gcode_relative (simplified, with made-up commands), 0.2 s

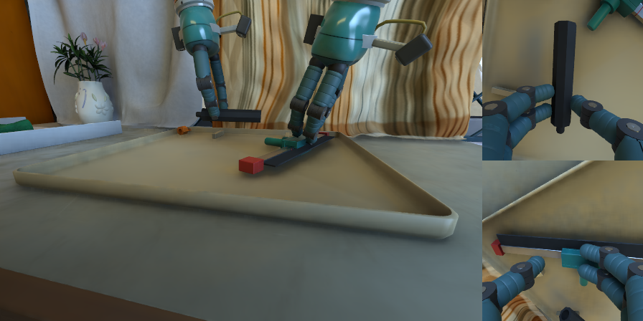R 491 -107 44, 36 12 -93, -76 61 -21, 35, tips 0 -27 146, 12 26 147, -12 24 146. L 550 44 65, -1 -17 -98, -100 5 0, 15, tips 0 16 145, 12 -16 146, -12 -17 147. Base. Head 0 16. Camera 177 0 81, 96 0 -28, 0 -100 0

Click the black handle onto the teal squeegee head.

T1 G91 G1 X0.0 Y0.0 Z0.0 A0.0 B0.0 C0.0 S37.5
T1 M100 (middle) 0.0 1.1 0.2
T2 G91 G1 X7.9 Y-4.1 Z-0.9 A0.0 B0.1 C-13.4 S0.3
